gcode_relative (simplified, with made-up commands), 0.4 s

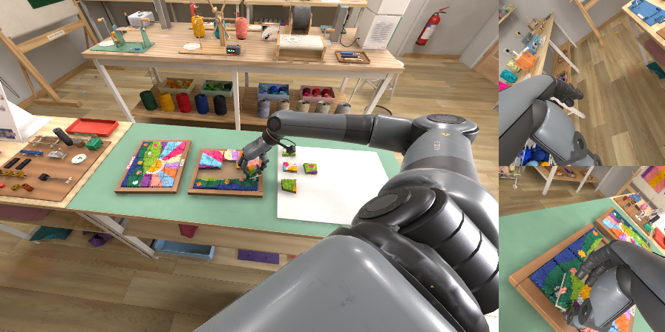R 495 -291 65, -2 0 -100, 36 93 -1, 43, tips 17 16 124, 26 76 124, 6 75 124, -14 43 56. L 483 477 308, 0 1 -100, -39 -92 -1, 96, tips 17 13 122, 29 -106 123, 6 -107 125, -18 -107 121. Base. Head -31 50. Camera 115 -40 632, 54 -33 -77, -52 -85 0

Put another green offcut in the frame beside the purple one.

T1 G91 G1 X34.1 Y37.0 Z-7.2 A0.1 B-0.3 C-15.8 S28.3
